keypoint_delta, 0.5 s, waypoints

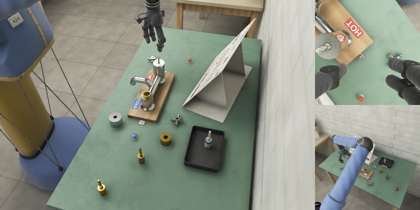R -36 717 1091, 1 100 1, -47 -1 88, 62, tips 0 -43 177, 15 42 178, -15 41 178. Base. Camera 894, -3 72 69, 100 3 0

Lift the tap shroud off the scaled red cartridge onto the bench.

R521510421499500493497500503t500499500i500500500m500500500 B500501500
